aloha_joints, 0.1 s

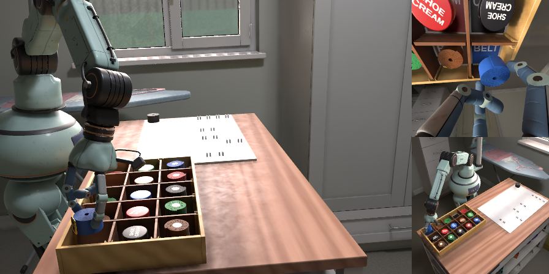R joints 60 55 72 -18 53 68, 232 -580 100, -28 -14 -95, -43 -87 25, 49, tips 0 28 103, 52 30 147, -8 4 147. Torso joints 314. Base. Camera 441 -1333 475, 6 95 -30, 100 -8 -4
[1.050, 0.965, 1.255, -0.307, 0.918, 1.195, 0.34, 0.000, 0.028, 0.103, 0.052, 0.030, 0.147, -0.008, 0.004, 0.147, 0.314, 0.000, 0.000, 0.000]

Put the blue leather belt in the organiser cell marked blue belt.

[1.048, 0.967, 1.259, -0.314, 0.912, 1.203, 0.24, 0.000, 0.028, 0.102, 0.044, 0.026, 0.147, 0.000, 0.006, 0.145, 0.314, 0.000, 0.000, 0.000]
